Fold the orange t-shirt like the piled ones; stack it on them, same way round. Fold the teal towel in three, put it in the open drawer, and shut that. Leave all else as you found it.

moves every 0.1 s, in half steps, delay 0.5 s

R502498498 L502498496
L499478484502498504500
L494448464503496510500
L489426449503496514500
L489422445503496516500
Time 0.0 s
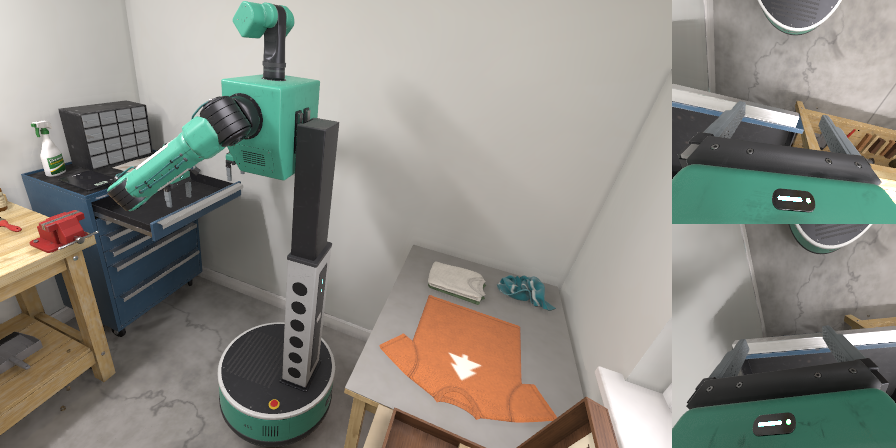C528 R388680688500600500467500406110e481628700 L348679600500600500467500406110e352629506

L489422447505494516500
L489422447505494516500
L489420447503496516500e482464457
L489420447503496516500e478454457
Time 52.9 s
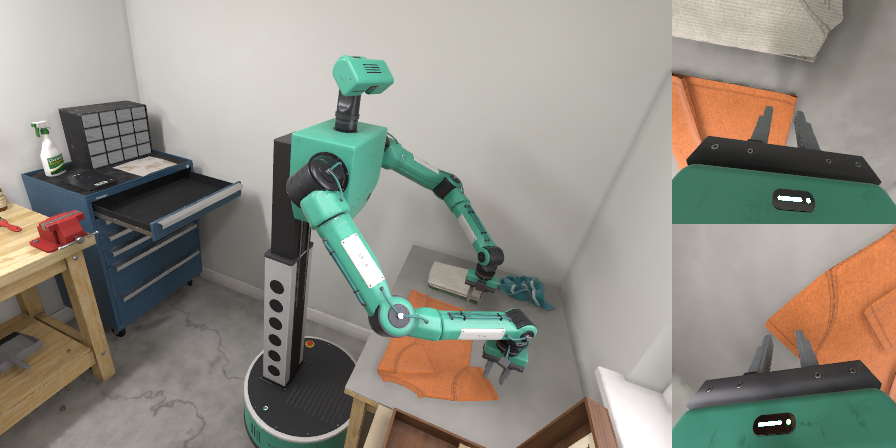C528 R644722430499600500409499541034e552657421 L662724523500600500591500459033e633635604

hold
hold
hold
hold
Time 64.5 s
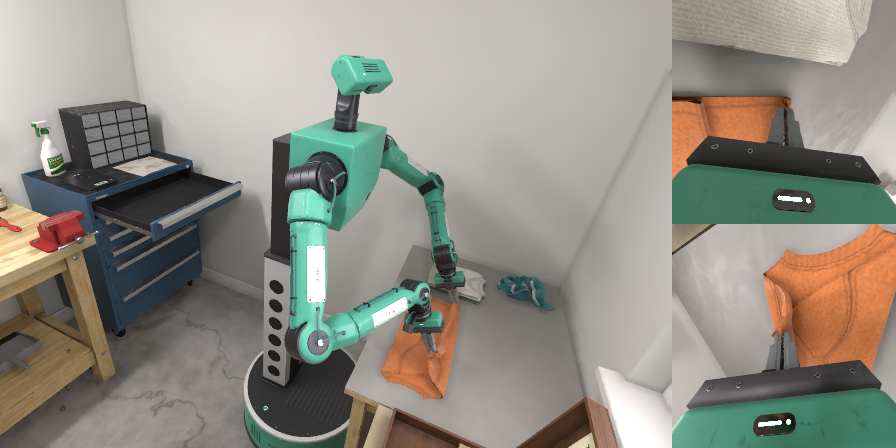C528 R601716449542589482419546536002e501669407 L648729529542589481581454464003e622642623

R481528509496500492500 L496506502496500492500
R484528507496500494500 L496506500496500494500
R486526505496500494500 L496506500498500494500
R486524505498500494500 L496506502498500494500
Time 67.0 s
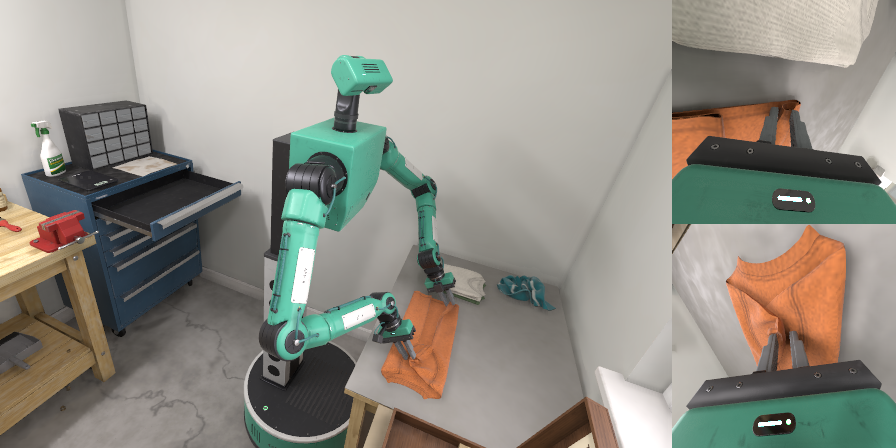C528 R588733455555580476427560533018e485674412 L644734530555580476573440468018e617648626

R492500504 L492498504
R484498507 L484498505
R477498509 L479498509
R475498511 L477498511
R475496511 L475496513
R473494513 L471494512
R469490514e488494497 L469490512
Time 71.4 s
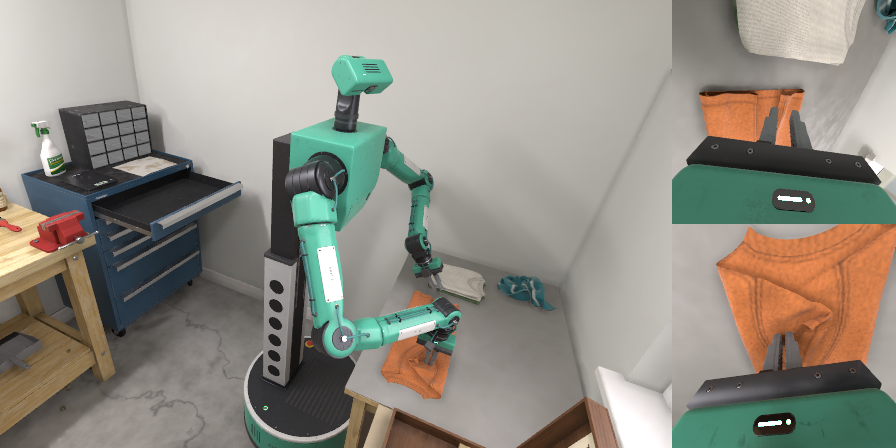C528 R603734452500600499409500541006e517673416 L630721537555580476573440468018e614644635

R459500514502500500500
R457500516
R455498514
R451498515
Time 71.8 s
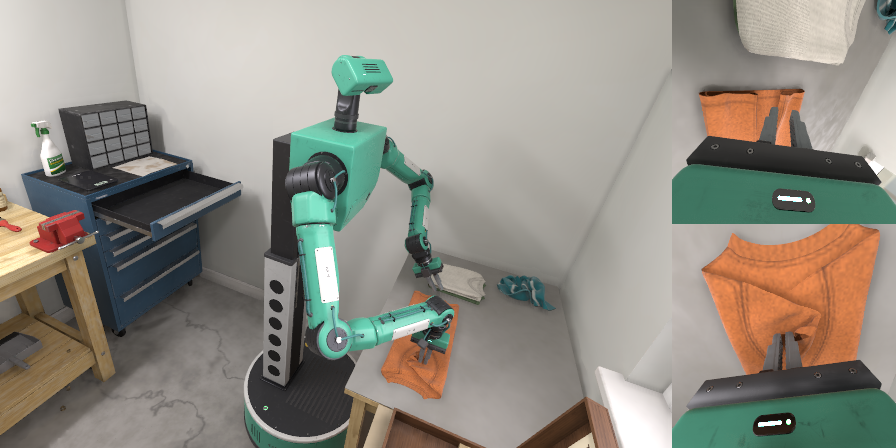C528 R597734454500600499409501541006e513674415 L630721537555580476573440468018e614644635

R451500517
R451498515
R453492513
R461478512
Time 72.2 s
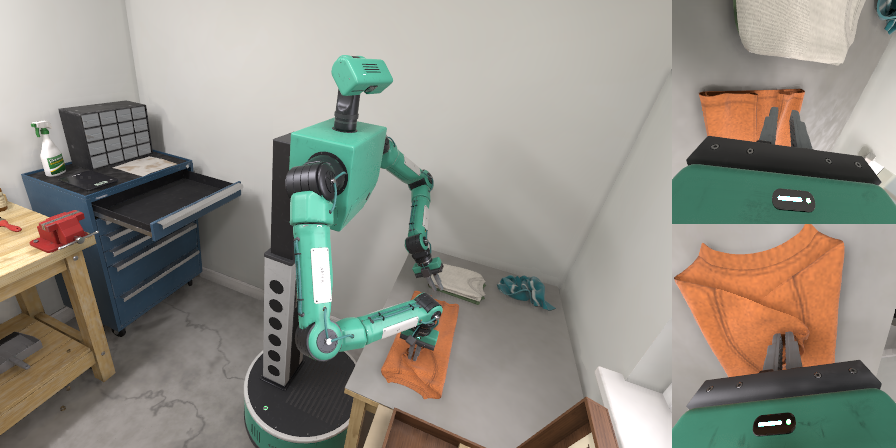C528 R589735457500600500409500541006e507674414 L630721537555580476573440468018e614644635

R473464509
R486456505
R496458502
R502458500
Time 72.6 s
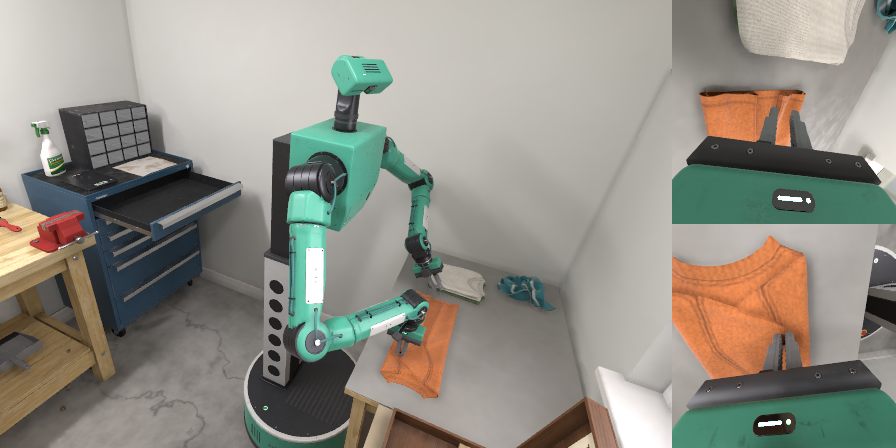C528 R579734460500600500409500541006e500674413 L630721537555580476573440468018e614644635

R504460498
R506462498
R506464498
R508464498
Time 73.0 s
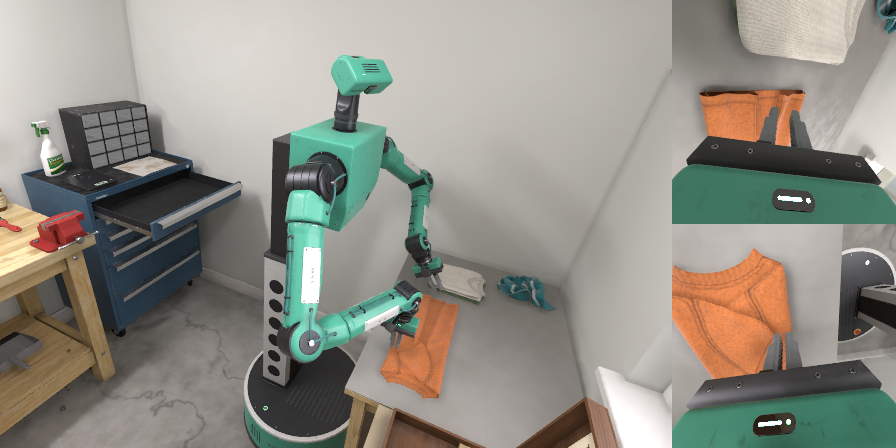C528 R574728462500600500409500541006e496673411 L630721537555580476573440468018e614644635

R510466499
R506480500
hold
R498498500
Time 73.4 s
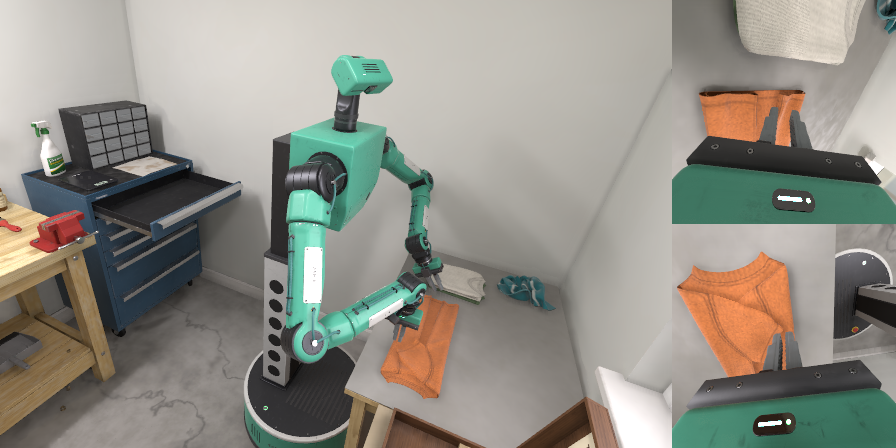C528 R575719462500600500409500541006e498672409 L630721537555580476573440468018e614644635

hold
R500498500500500500532 L498498500500500500520
R512496505500492500500 L496498502498494502500
R526492509500486500500 L492498502496488506500
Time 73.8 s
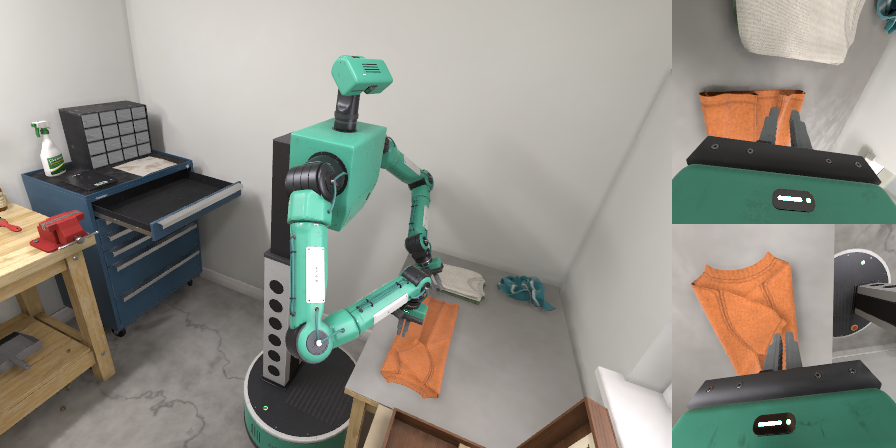C528 R577713461500600500409500541006e501671409 L630721537555580476573440468018e614644635

R533488512500482500500 L490498501496486508500
R533490512500480500500 L492498504495484510500
R535490514500480498500 L492498504495482510500
R537490516500480498500 L490500503495482510500
R539490518500478500500 L488500503495482510500
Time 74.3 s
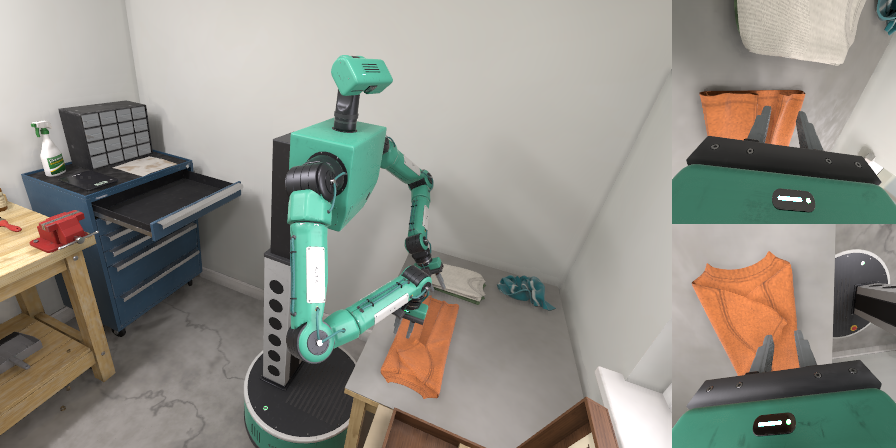C528 R578713462500600500408500539038e503671409 L630721537555580476574440469038e614644635

R541490520500476500500 L488498503495480512500
R545492523500474500500 L488498503493478512500
R547492525500472500500 L488500503493478514500
R548492529500470498500 L488500505493476514500
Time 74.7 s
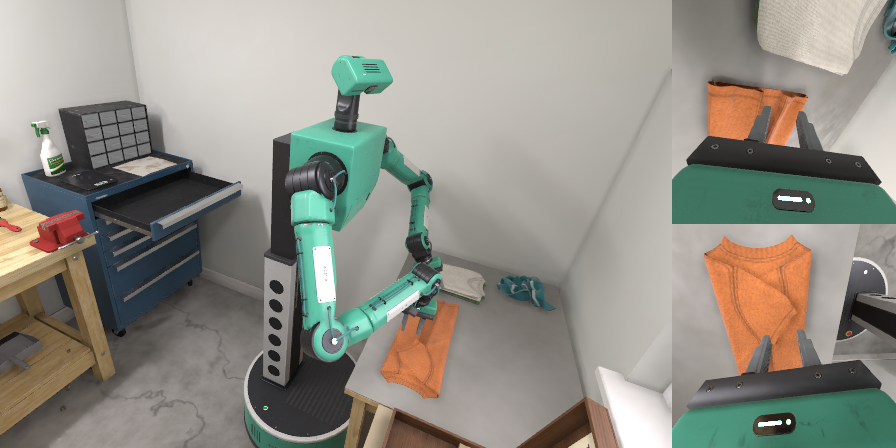C528 R586711464500600500403500525038e511671410 L629721537552583480581445480038e613645635

R550494531500470498500 L488498505493474514500e500502496
R550496535500468500500 L486498503493474516500
R552494539500466500500 L484500503493472516500
R552496543500464498500 L484500503493472516500
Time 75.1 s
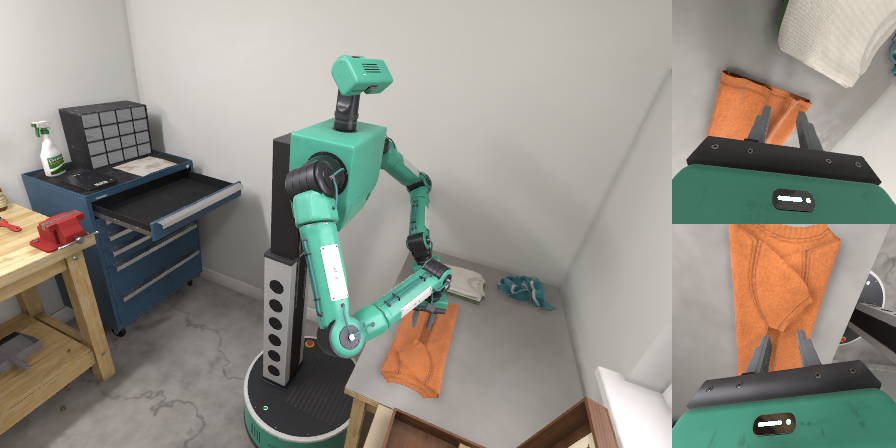C528 R595710468500600500400500508038e522670413 L626721538547586483587451495038e612647635

R552496545500464498500 L484500503493472518500
R549498547500464498500 L484498503491470518500
R551496549500464498500 L484498503491470518500
R549500553500464500500 L484500503493470516500
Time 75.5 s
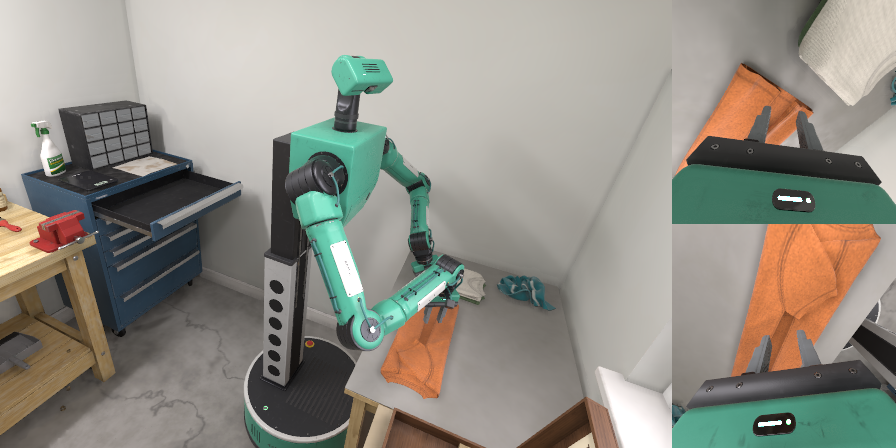C528 R606709475500600500401500485038e535667418 L624721539540591487591461514038e611648635

R549502559500464500500 L484500503493470516500
R549506563500466498500 L484500503495470516500
R548508565500466498500 L484502503499470514500
R546512565502468498500 L486504503501470512500
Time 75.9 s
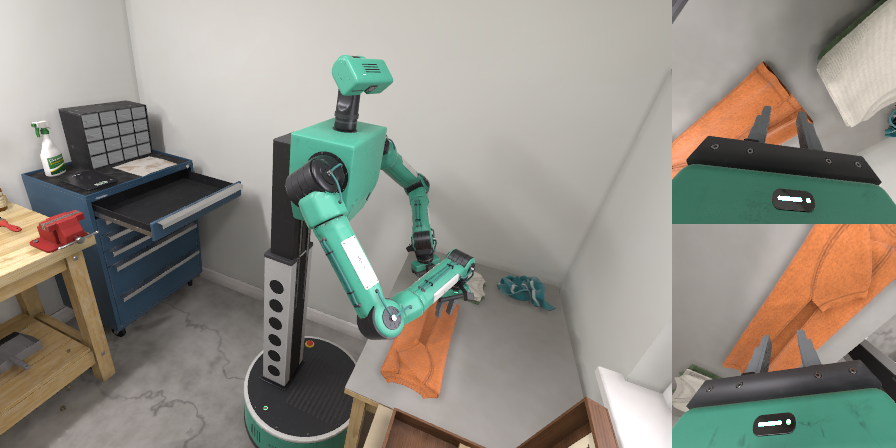C528 R618708485500600500409500459038e548663425 L621722540531594489590475536038e610649636

R542514564502468500500 L486506503503472512500e501510488
R537516558500470498500 L486508501503474512500e501508490
R533516554500472498500 L486510501501474510500e496510492
R527518548500474498500 L486510503501476510500
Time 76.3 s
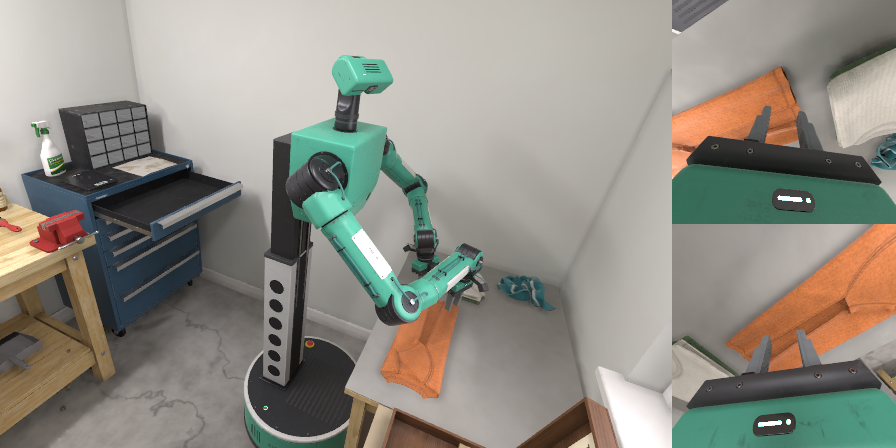C528 R629709497500600499423499437038e560659436 L618722541522597490582487556038e608651637

R522518541500476498500 L488510501502478508500
R516520535500480498500 L490508499502480508500
R512522529500484500500 L490508499502480508500
R509528525500490500500 L490508501502482508500
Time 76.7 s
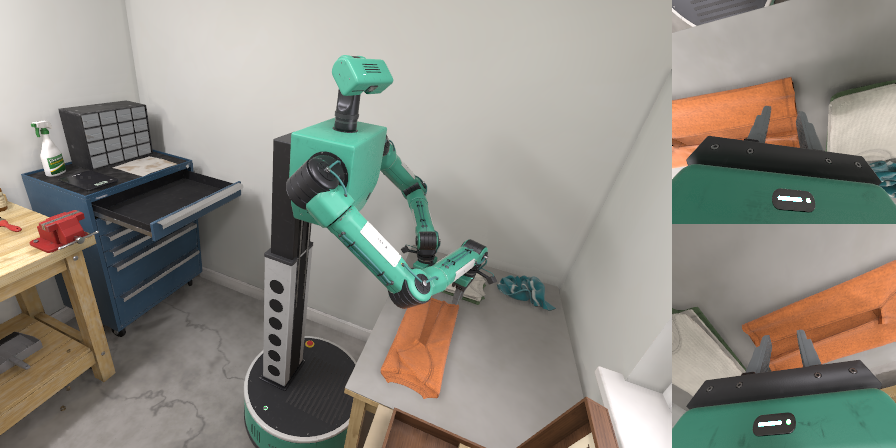C528 R639713511500600500440500420038e569655450 L616724541514599496569494572038e607653635

R507536522 L490508501500482508500
R505544518 L490506501500484506500
R505542514 L490506501502484506500
R502526508
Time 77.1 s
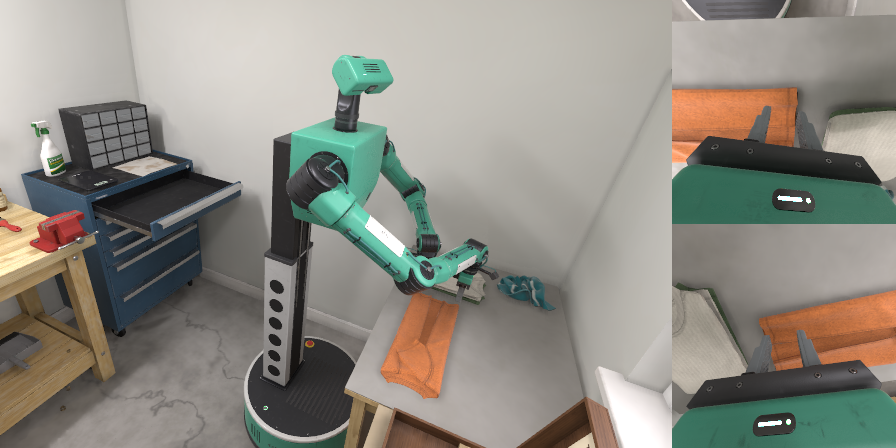C528 R644717519500600500454500411038e574652461 L614726542508600498558497582038e605655634

R498508502
hold
hold
hold
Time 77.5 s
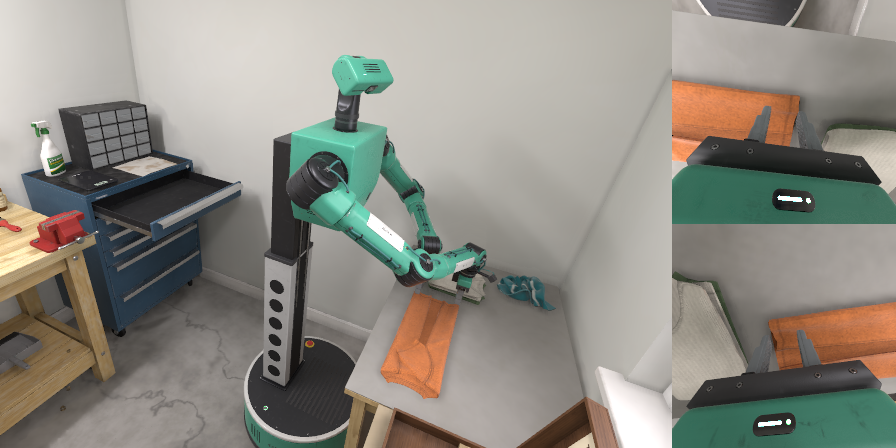C528 R647726525499600500459499409038e574652470 L612728542502600499545500589038e604657634

L498500500
R496502498 L498504500
R494508496 L496510498
R492516494 L494516496
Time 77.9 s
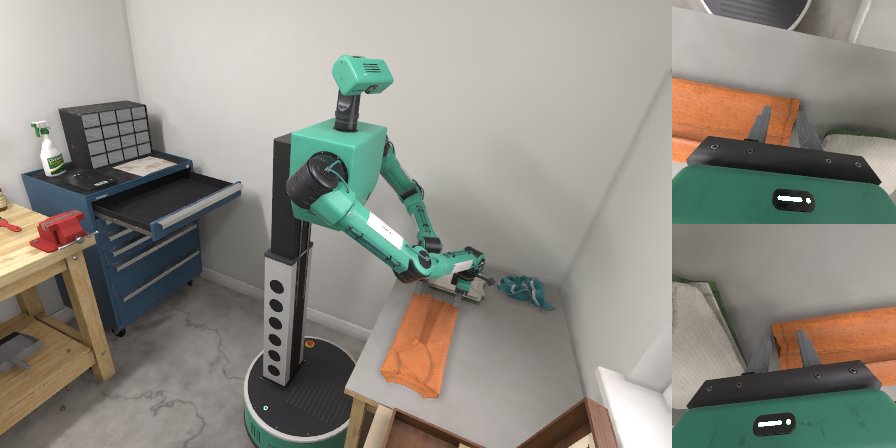C528 R648729526500600500459499409038e574652473 L611729542500600500541500591038e603658633

R492522492502500498500 L494520496
R492522492 L496522496
R492518494 L496520496500498500500
R492512496 L496512498
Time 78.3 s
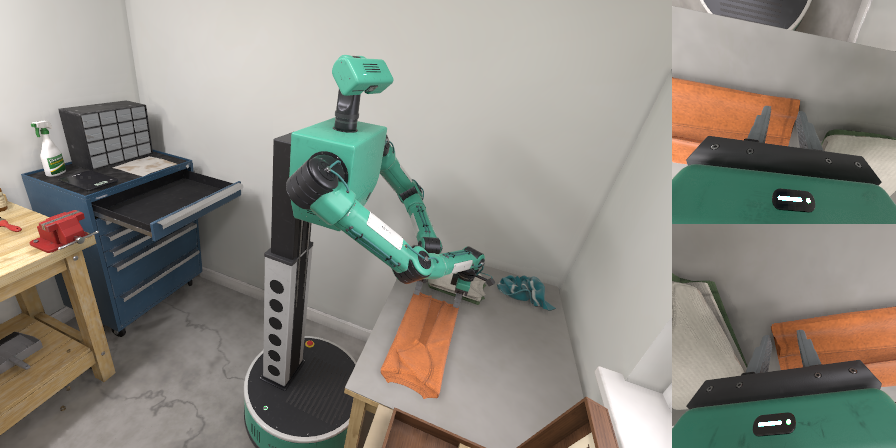C528 R647730526500600500459499409038e574652473 L611730543500600500541500591038e603658633

L496504500
hold
hold
hold
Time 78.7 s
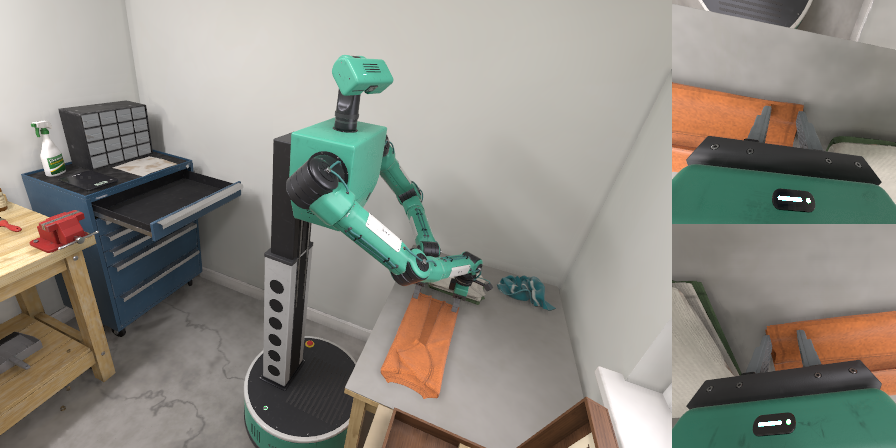C528 R646735525500600500459500409038e573654473 L611734542500600500541500591038e602659632

R498500500 L498500500
R498502500
R496502500 L498502500
R496504498
R498504498
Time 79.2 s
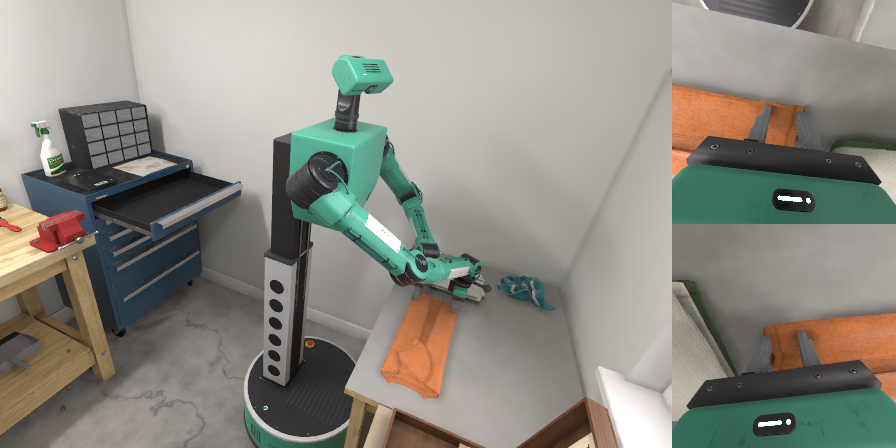C528 R646736524501600500459501409038e572655473 L611735542500600500540500591038e602660632

R498504498 L498502498
hold
R496502498
L498500500
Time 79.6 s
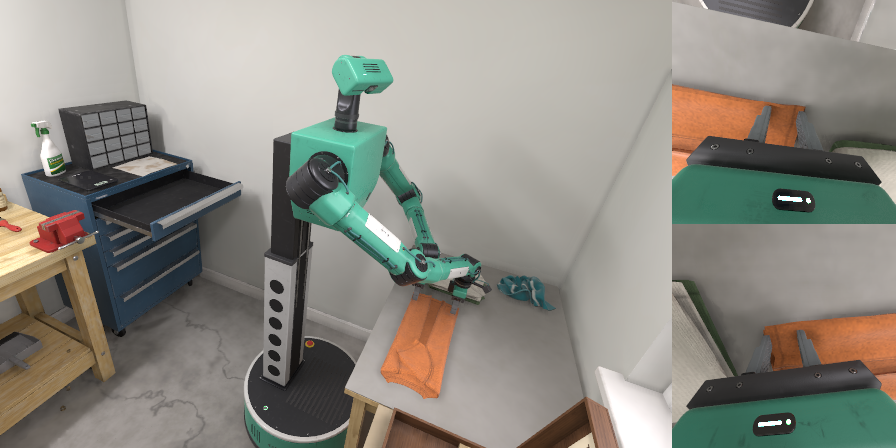C528 R646737524501600500459501409038e572655473 L611736542500600500540500591038e602660632

L498502500
hold
hold
R498504498500500500490 L498500500500500500490
R498504498500500500490 L498502500500500500490
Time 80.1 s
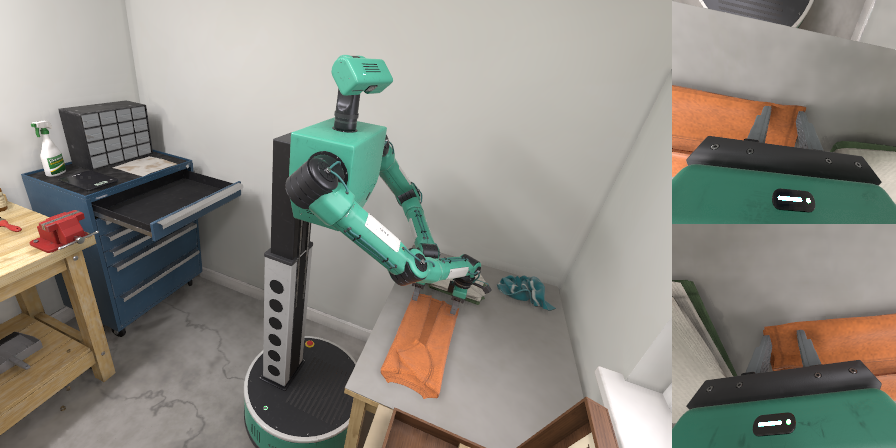C528 R646737524501600500459501409038e572655474 L611736541500600500540500591038e602661631

R496502498500500500490 L498502500500500500490
R496502498500500500490 L498502498500500500490
R496504498500500500490 L498502498500500500490
R498504498500500500490 L496502500500500500490
R498502498500500500491 L498502500500500500492
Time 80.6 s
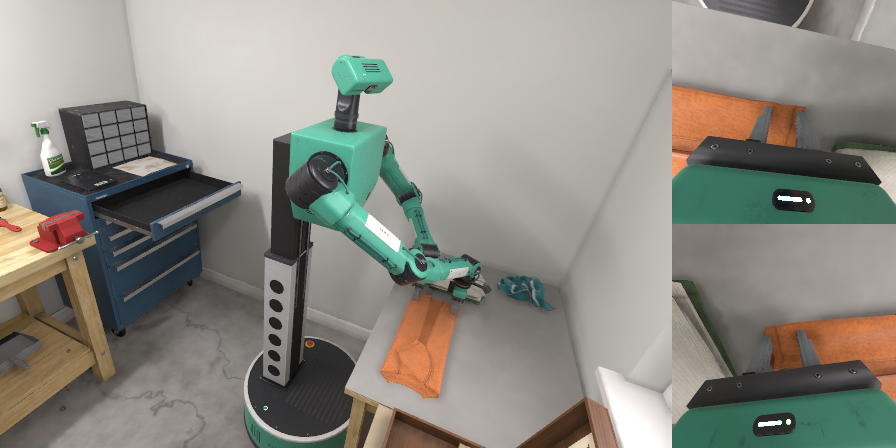C528 R646737524501600500459501409029e572655474 L611736542500600500540500592028e602661631

R496502500500502500495 L498502500500500500495
R496504500500502500495
hold
hold
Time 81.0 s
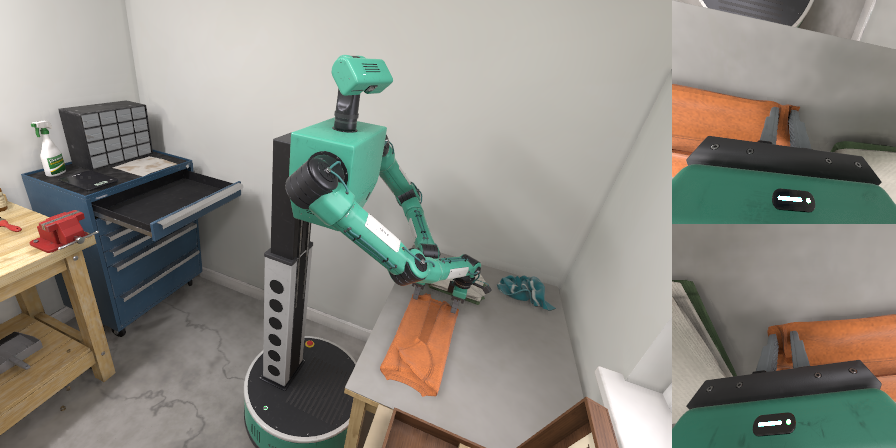C528 R646737524501600500459501409019e572655474 L611737541500600500540500592017e602661631

R498502500
hold
L498504500
hold
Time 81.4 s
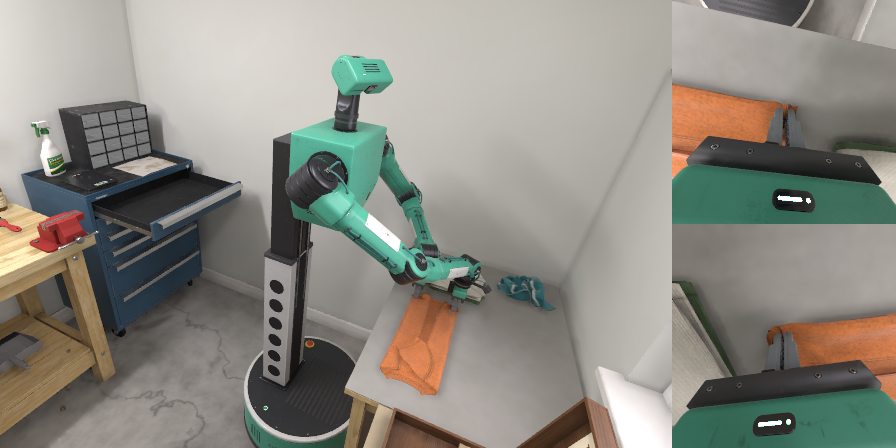C528 R646737524500600500458500409002e572655474 L611736541500600499540500591005e601661631

L498502500
R498504500
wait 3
R498502498 L498504500
hold
hold
L498502500
hold
R498504500
hold
hold
L498504500
R496502498
hold
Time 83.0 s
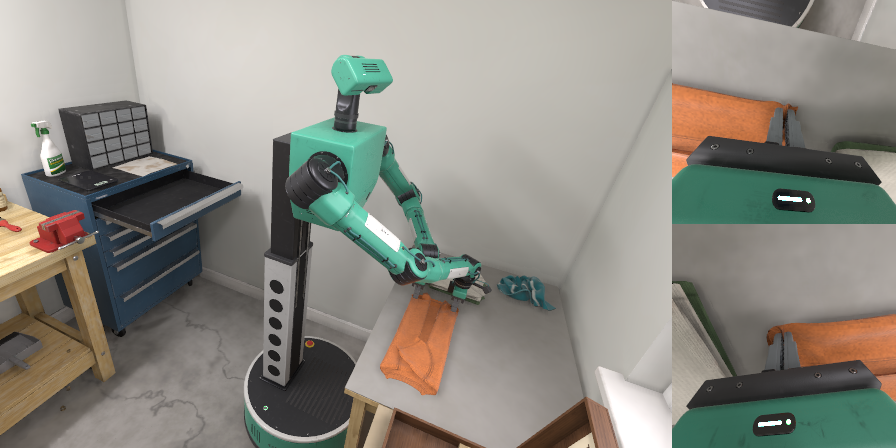C528 R646737524500600500459500409002e572655474 L611737541500600500540500592005e601661631

L498502500
R498504500
hold
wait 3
R496502498 L498504500
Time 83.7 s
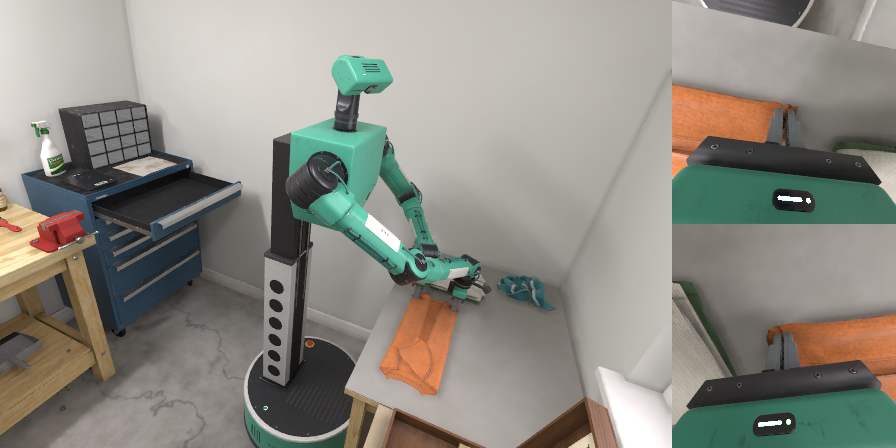C528 R646737524500600500459500409002e572655474 L611737541500600500540500591005e601661631

hold
L498502500
R498504500
hold
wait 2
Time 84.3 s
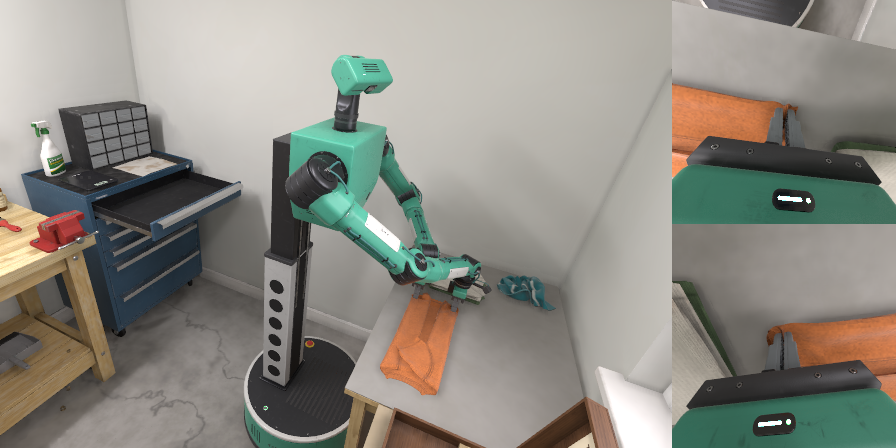C528 R646737524500600500459500409002e572655474 L611737541500600499540500592005e601661631

hold
R496502498
hold
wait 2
R498504500
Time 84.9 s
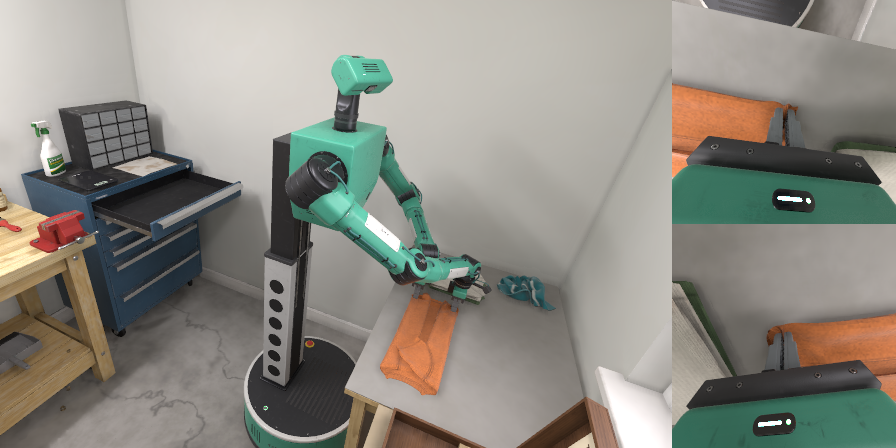C528 R646737524500600500459500409002e572655474 L611737541500600500540500592005e601661631

hold
hold
hold
hold
L498504500
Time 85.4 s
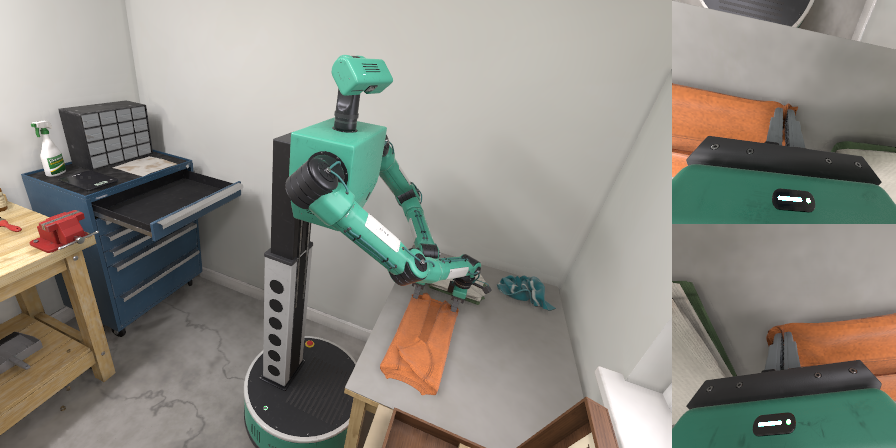C528 R646737524501600500459500409002e572655474 L611737541500600499540500592005e601661631

hold
R496502498
hold
L498502500
R498502500
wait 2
R496494498 L498494500
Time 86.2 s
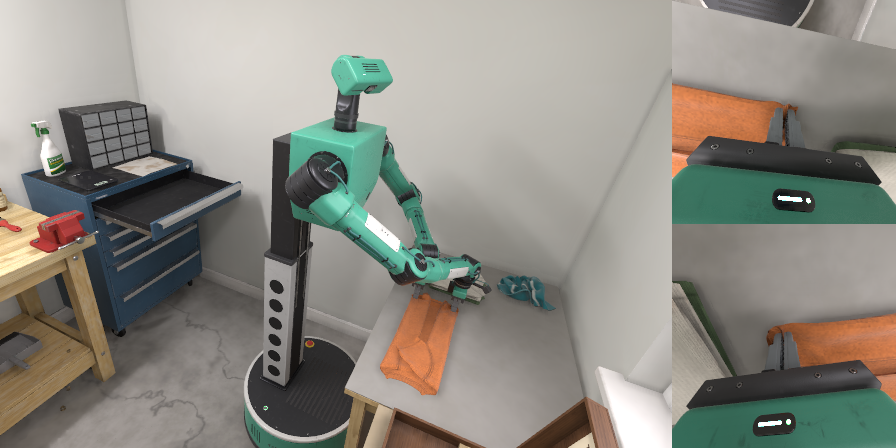C528 R646737524500600500459500409002e572655474 L611737541500600499540500592005e601661631

R496482496500498500500 L496484500
R496472494 L496474496502502500500
R494466494 L496466494
R492462492502500500500 L494462492
R493462490504500500500 L494460492504500498500
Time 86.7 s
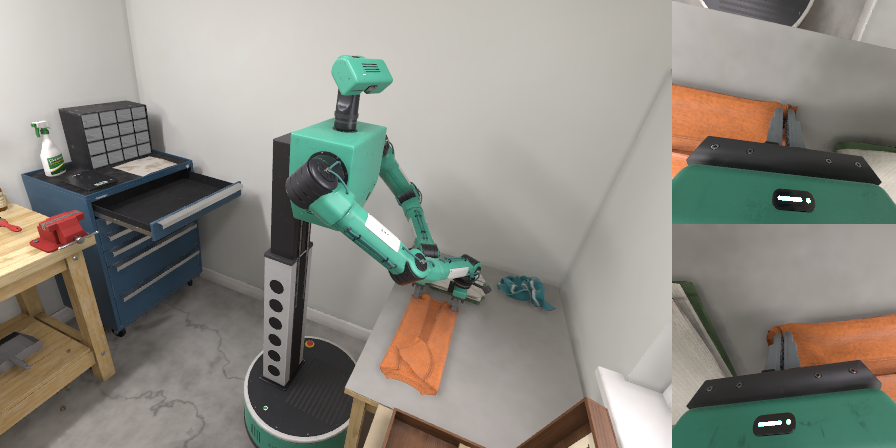C528 R646737524500600500458500409002e572655474 L611737541500600500540500592005e601661631

R495462490504500498500 L495462490506500498500
R495466490504500498500 L495468488506500498500
R493472490504500498500 L493472488504500498500
R493478490504500498500 L495478490502500498500
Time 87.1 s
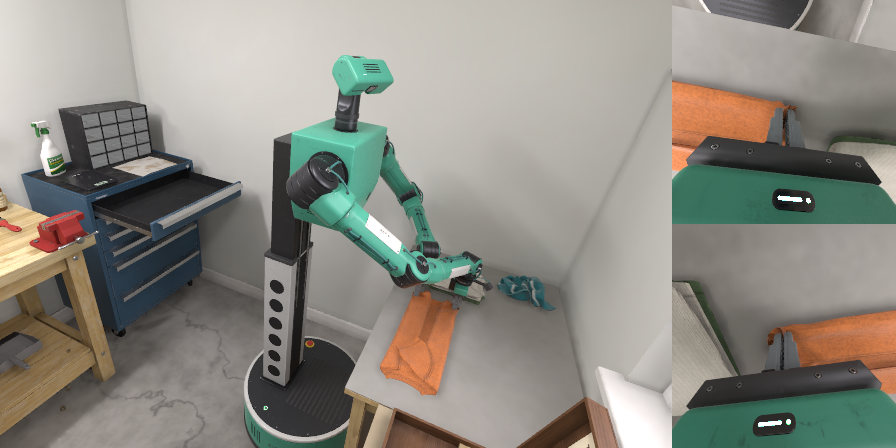C528 R646732524500600500459500409002e572655470 L610732541500600500541500591005e602660631

R494486494 L496486496502500498500
hold
hold
hold
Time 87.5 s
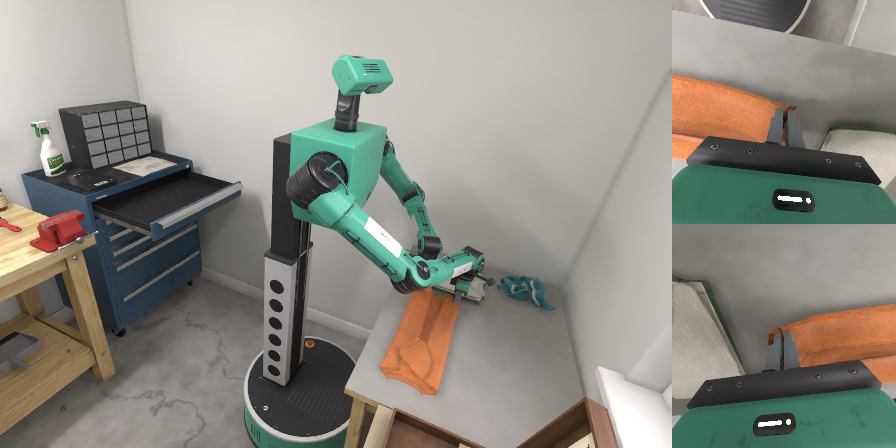C528 R645725522501600503459503409002e572655463 L609724539501600503541497591005e604660629

hold
hold
L496500498
hold
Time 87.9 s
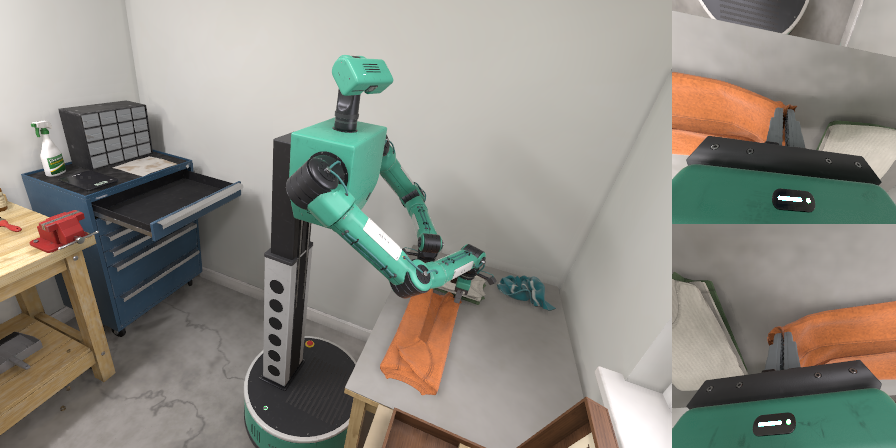C528 R644722520502600505459505409002e571655459 L609721538502600505541495591005e605660628

L496500498
hold
hold
hold
R494484492502500498500 L494482492502500498500
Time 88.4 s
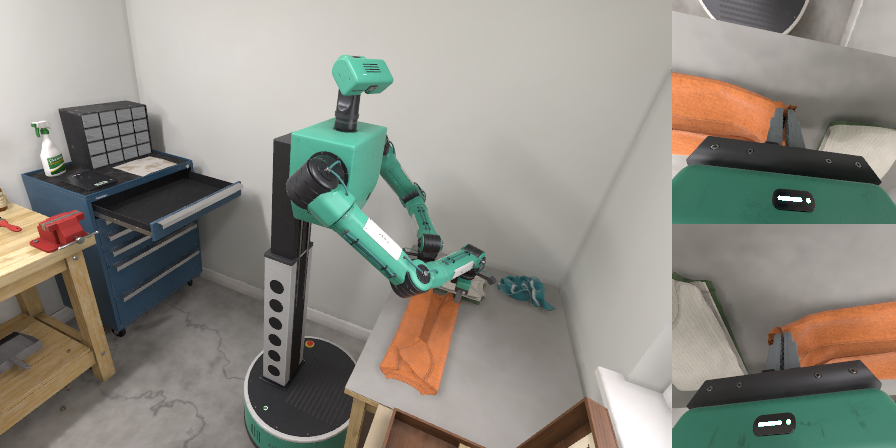C528 R644722520502600505459505409002e571655460 L609722538502600505541495591005e605660627

R491468483504500498500 L491466483504500498500
R489458475506500498500 L489456475504500498500
R486454471506500498500 L488454471506500496500
R482452465506500496500 L484452465506500496500
R480452461508500496500 L478452459508498496500e526506437
R479456455508500496500 L477454453508498496500e540492428
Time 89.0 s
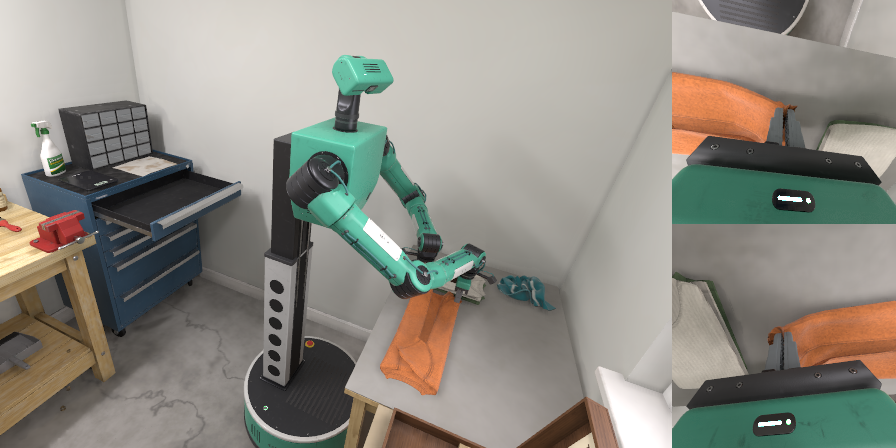C528 R644720519503600505459506409002e571655458 L608719537503600505541494591005e606660627

R477460451508500498500 L477458449508500496500e551478421
R477468451508502498500 L479464451508502496500e548474423
R477474455506500498500 L479472455508500498500e540476426
R478480461506500498500 L480478461506500498500e532476436
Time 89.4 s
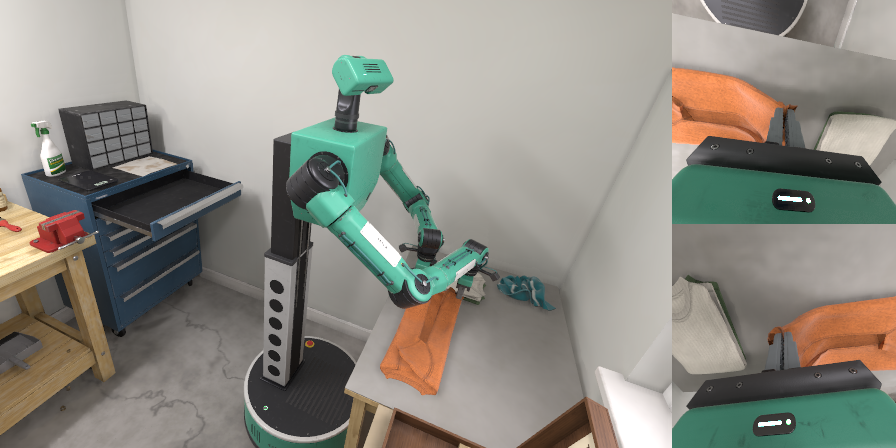C528 R641710513505599510460511409002e568655448 L606710530504599509541490591005e608662619

R484484467504500498500 L482484467504500498500e527476445
R489490479502500498500 L487490479e516484467
Le507492488
L498498500500500500500
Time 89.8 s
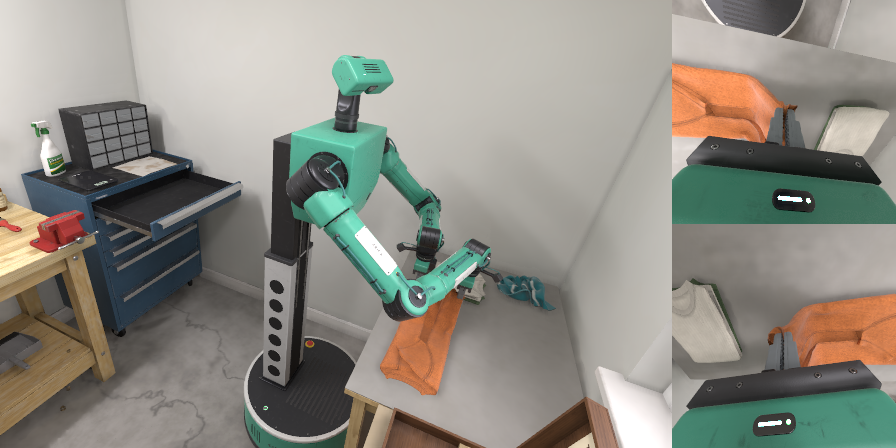C528 R637703503507599516459517410002e563655435 L601702520507599515540483590005e618659603

hold
hold
hold
hold
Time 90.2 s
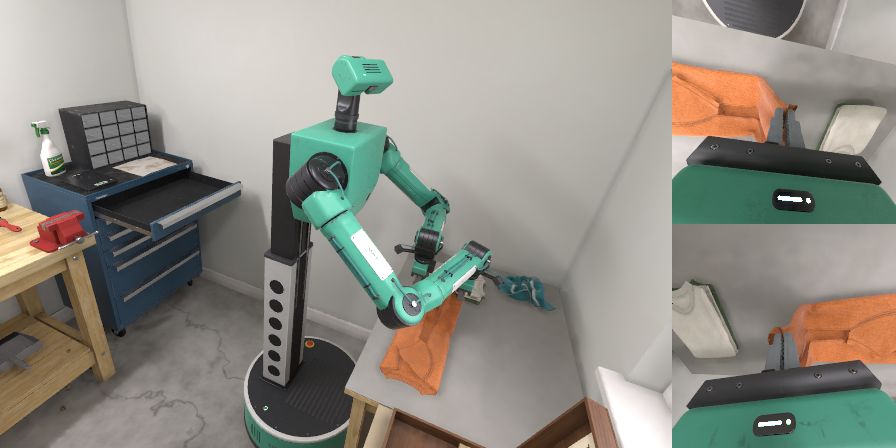C528 R634700497508598518460520411002e559656428 L598699514508598518540480589005e623654592

B500495500
L498498502 B500483500
B500468501
B500454501
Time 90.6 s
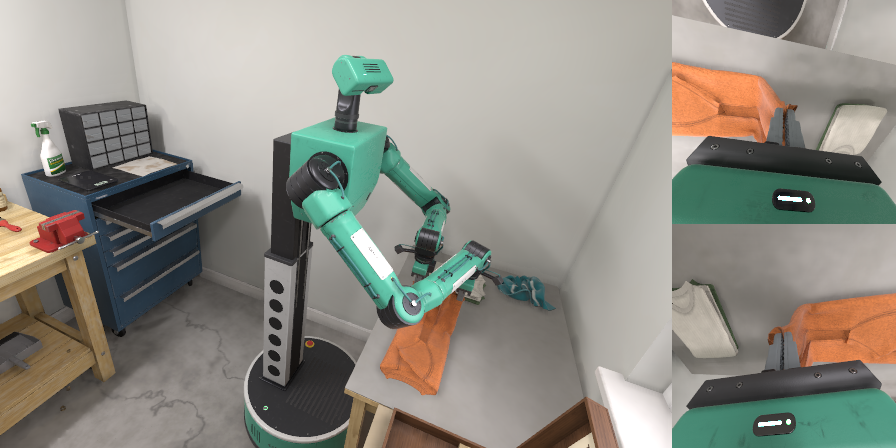C528 R634700497508598518460520411002e558656428 L598699514508598518540480589005e623654591

B500446501
B500442501
B499444500
B499450500
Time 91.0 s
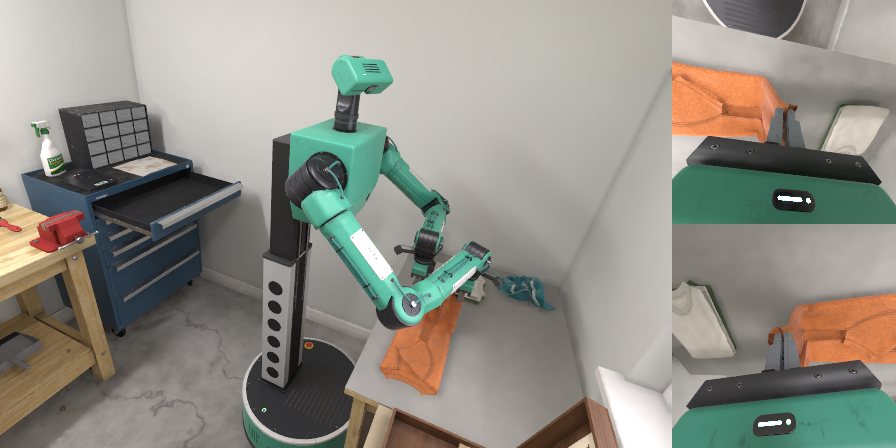C528 R633700494508598518460519410002e557656425 L597699511508598518540481590005e622654589

B500461501
B500475501
B500490500
hold
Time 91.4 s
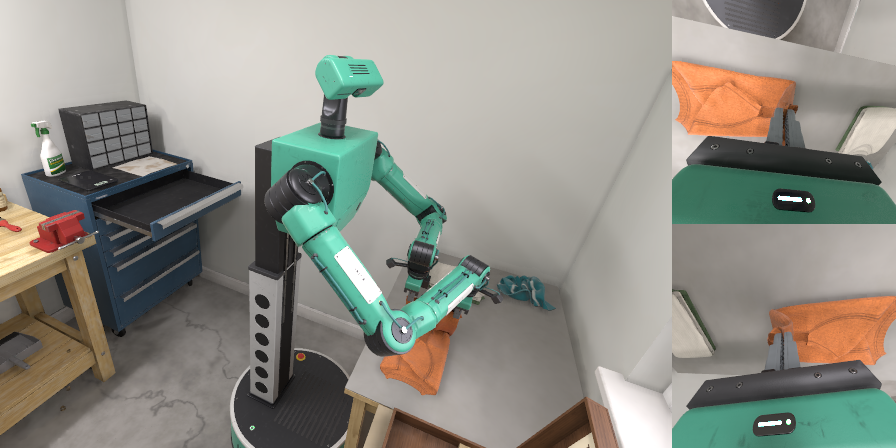C528 R622700471508598519460520411002e548656405 L587699488508598519540480590005e613654569

hold
hold
hold
hold
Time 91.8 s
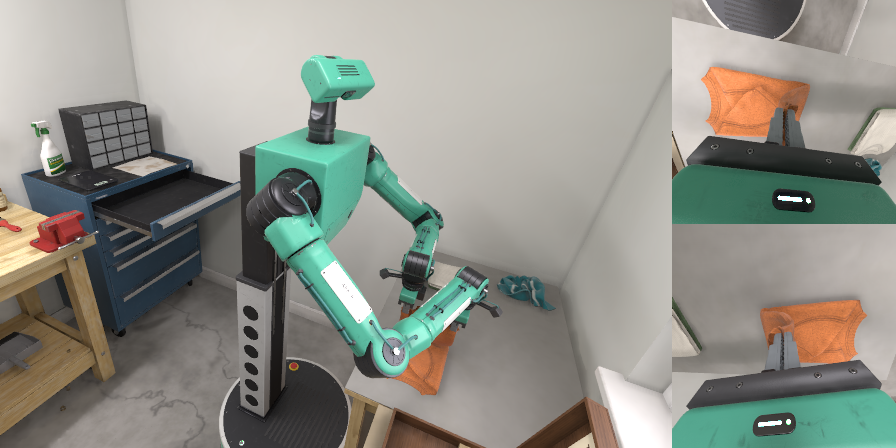C528 R616700458508598519460521411002e542656390 L581699475508598519539479590005e606654554

hold
hold
R498500500 L498500500
R492504492502500498500 L493504490502500498500e509490480
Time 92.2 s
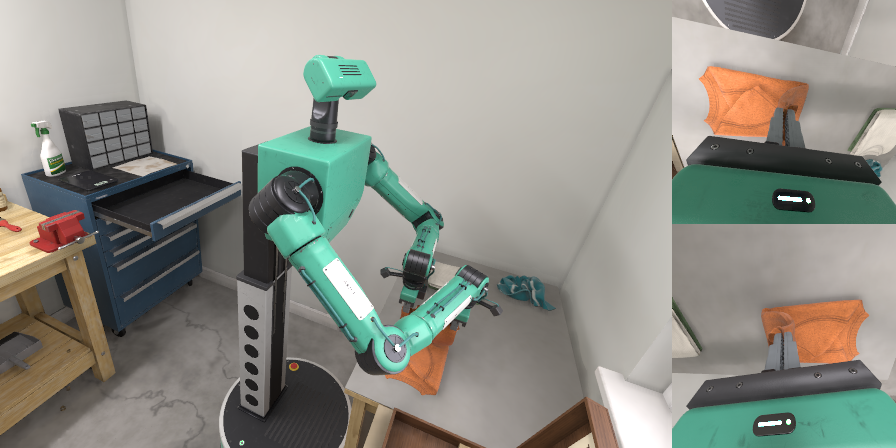C528 R617700460508598518460520410002e542656389 L582699477508598518540480590005e606654554

R489510479506500496500 L489510479506500496500e518480461
R486516471508500496500 L485516473508500496500e519476449
R484520469508500496500 L484520469508500496500e515478445
R484522469510500497500 L484522469508500496500e512478437
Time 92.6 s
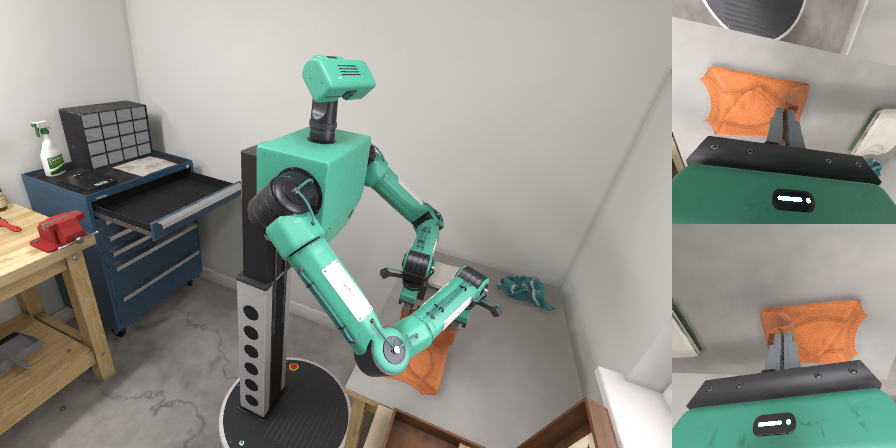C528 R617700459508598518460520410002e542656389 L581699476508598518540480590005e606654553

R484526467510500495500 L482526467510502497500e508478430
R482532465512502495500 L482532465512502495500e506474422
R480534465512502495500 L482534465512500495500e505468416
R480538465512500495500 L484536465512500495500e497474420
